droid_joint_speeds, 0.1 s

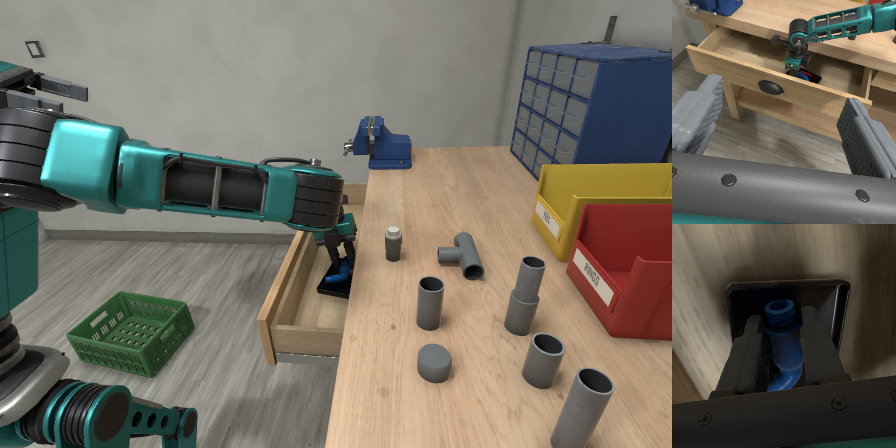R joints 47 64 -67 78 -118 71 18, 446 -491 27, 4 -21 -98, -1 -98 21, 29. L joints 57 26 -27 139 -106 79 12, 335 -10 452, 31 -88 -37, -95 -28 -12, 94. Torso joints 165. Camera -265 -601 536, 86 15 -48, 14 -99 -6

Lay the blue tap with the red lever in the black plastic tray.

[0.00, 0.00, 0.00, 0.00, 0.00, 0.00, 0.00, 1.00, 0.00, 0.00, 0.00, 0.00, 0.00, 0.00, 0.00, 0.00, 0.000]
